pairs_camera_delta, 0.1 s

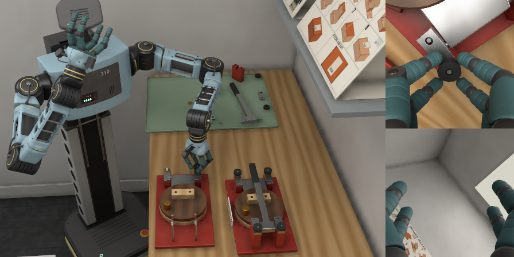R -290 -303 1343, 36 -93 -4, -42 -12 -90, 99, tips 19 -58 131, 19 58 131, -19 58 131, -19 -58 131. L 18 138 1748, 1 78 63, -82 -36 45, 17, tips 19 16 131, 19 -17 131, -19 -17 131, -19 17 131. Base. Camera 1282, 0 -78 -63

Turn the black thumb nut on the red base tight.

R: position x=+0 y=+0 z=+0 grip=+1 thumb thumb_x=+0 thumb_y=+0 thumb_z=+0 index index_x=+0 index_y=+0 index_z=+0 middle middle_x=+0 middle_y=-1 middle_z=+0 | L: position x=+0 y=+0 z=+0 rotation rx=-0.6 ry=-28.5 rz=-22.8 grip=+1 thumb thumb_x=+0 thumb_y=+0 thumb_z=+0 index index_x=+0 index_y=+0 index_z=+0 middle middle_x=+0 middle_y=+0 middle_z=+0 ring ring_x=+0 ring_y=+0 ring_z=+0
